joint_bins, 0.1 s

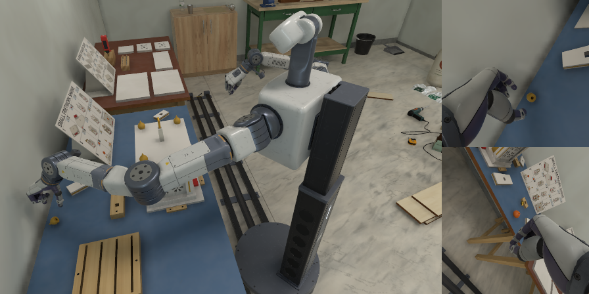R joints 53 66 -49 115 83 -60 -36, 526 -249 179, 33 -11 -94, 32 95 0, 0, tips 14 41 124, 17 53 126, 7 44 68, -10 41 60, -21 41 55. L joints 64 69 -64 53 65 -52 15, 587 705 114, -6 11 -99, -88 -48 0, 31, tips 15 -15 125, 15 -78 126, 6 -44 74, -10 -40 66, -22 -39 60. Torso joints 686. Base. Camera -314 812 895, 51 -59 -63, -76 -65 -1

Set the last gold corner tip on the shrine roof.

128 128 128 128 128 128 128 0 128 128 128 128 128 128 128 128 128 128 128 128 128 128 128 126 128 128 128 131 131 112 81 128 128 128 128 128 128 128 128 128 128 128 128 128 128 128 128 128 128 128
